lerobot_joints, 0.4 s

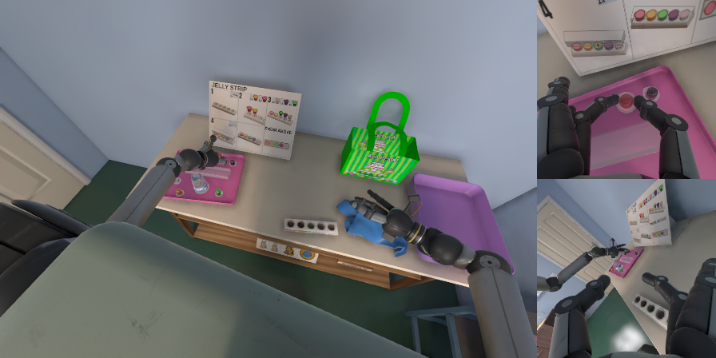R joints 5 31 -7 92 -64 22 144, 508 -111 220, 30 95 -10, 73 -30 -62, 46, tips 0 -33 145, 23 102 130, 0 30 146, -23 102 130. L joints 0 34 3 83 -27 -31 114, 617 469 68, 71 5 -70, -12 -97 -19, 18, tips 0 19 145, 23 -84 143, 0 -17 146, -23 -84 143. Torso joints 834. Base. Head 22 55. Camera 121 27 789, 53 21 -82, 38 -93 0
{"right_j1.pos": 4.5, "right_j2.pos": 31.0, "right_j3.pos": -6.5, "right_j4.pos": 92.0, "right_j5.pos": -64.1, "right_j6.pos": 21.6, "right_j7.pos": 144.1, "right_grip.pos": 36, "right_thumb_x.pos": 0.0, "right_thumb_y.pos": -33.1, "right_thumb_z.pos": 144.9, "right_index_x.pos": 23.0, "right_index_y.pos": 101.9, "right_index_z.pos": 129.9, "right_middle_x.pos": 0.0, "right_middle_y.pos": 30.3, "right_middle_z.pos": 146.4, "right_ring_x.pos": -23.0, "right_ring_y.pos": 101.9, "right_ring_z.pos": 129.9, "left_j1.pos": 0.3, "left_j2.pos": 33.6, "left_j3.pos": 3.2, "left_j4.pos": 82.9, "left_j5.pos": -26.7, "left_j6.pos": -31.4, "left_j7.pos": 114.5, "left_grip.pos": 14, "left_thumb_x.pos": 0.0, "left_thumb_y.pos": 18.7, "left_thumb_z.pos": 144.8, "left_index_x.pos": 23.0, "left_index_y.pos": -84.1, "left_index_z.pos": 142.7, "left_middle_x.pos": 0.0, "left_middle_y.pos": -17.2, "left_middle_z.pos": 146.2, "left_ring_x.pos": -23.0, "left_ring_y.pos": -84.1, "left_ring_z.pos": 142.7, "t1.pos": 833.7, "forward.pos": 0.0, "left.pos": 0.0, "turn_left.pos": 0.0, "pan.pos": 22.1, "tilt.pos": 55.1}

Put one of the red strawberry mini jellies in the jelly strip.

{"right_j1.pos": 5.4, "right_j2.pos": 29.9, "right_j3.pos": -7.4, "right_j4.pos": 92.0, "right_j5.pos": -63.6, "right_j6.pos": 20.2, "right_j7.pos": 144.5, "right_grip.pos": 37, "right_thumb_x.pos": 0.0, "right_thumb_y.pos": -33.5, "right_thumb_z.pos": 144.8, "right_index_x.pos": 23.0, "right_index_y.pos": 102.6, "right_index_z.pos": 129.0, "right_middle_x.pos": 0.0, "right_middle_y.pos": 30.7, "right_middle_z.pos": 146.5, "right_ring_x.pos": -23.0, "right_ring_y.pos": 102.6, "right_ring_z.pos": 129.0, "left_j1.pos": -5.5, "left_j2.pos": 43.7, "left_j3.pos": -7.4, "left_j4.pos": 93.1, "left_j5.pos": -21.2, "left_j6.pos": -18.5, "left_j7.pos": 85.7, "left_grip.pos": 3, "left_thumb_x.pos": 0.0, "left_thumb_y.pos": 12.2, "left_thumb_z.pos": 142.2, "left_index_x.pos": 23.0, "left_index_y.pos": -84.4, "left_index_z.pos": 142.4, "left_middle_x.pos": 0.0, "left_middle_y.pos": -7.7, "left_middle_z.pos": 143.2, "left_ring_x.pos": -23.0, "left_ring_y.pos": -81.2, "left_ring_z.pos": 144.0, "t1.pos": 834.0, "forward.pos": 0.0, "left.pos": 0.0, "turn_left.pos": 0.0, "pan.pos": 22.0, "tilt.pos": 55.1}
